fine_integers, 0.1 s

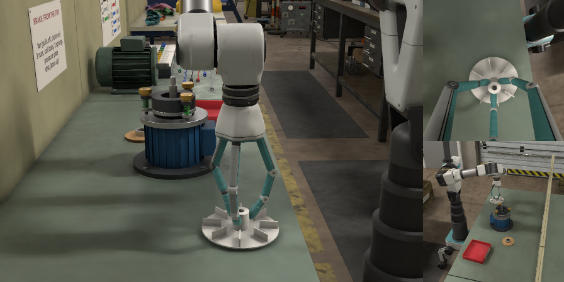R 370 169 35, 0 -1 -100, -70 71 0, 24, tips 0 -16 198, 16 10 200, -17 10 200. Base. Camera 428 1027 466, -1 -95 -32, -100 1 -1
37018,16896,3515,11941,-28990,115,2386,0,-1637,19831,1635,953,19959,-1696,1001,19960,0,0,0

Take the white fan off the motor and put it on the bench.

36984,16950,2828,11967,-28999,98,879,0,-383,19425,-559,-156,19056,609,11,19056,-1,14,1
